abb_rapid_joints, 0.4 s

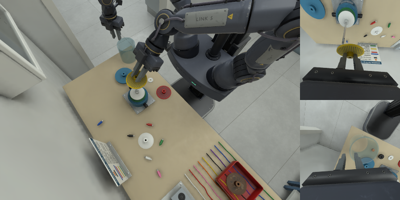R joints 32 10 10 103 -23 61 -41, 379 -403 152, 0 0 -100, -48 88 0, 26. L joints -36 28 15 99 -62 55 77, 482 -48 264, 64 -3 -77, 5 100 0, 21. Torso joints 515. Base. Camera 619 238 746, -22 -33 -92, -79 62 -3
T_ROB_R: MoveAbsJ [32.0,10.2,10.0,103.2,-23.4,60.9,-40.5], vmax, fine, tool0;
T_ROB_R: g_MoveTo 26.2;
T_ROB_L: MoveAbsJ [-36.1,28.3,14.6,98.7,-62.0,54.6,76.7], vmax, fine, tool0;
T_ROB_L: g_MoveTo 20.7;
Set_torso [515.2];
Set_base [0.0,0.0,0.0];

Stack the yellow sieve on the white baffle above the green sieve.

T_ROB_L: MoveAbsJ [-38.1,32.3,14.1,98.3,-64.8,52.2,79.5], vmax, fine, tool0;
T_ROB_L: g_MoveTo 0.0;
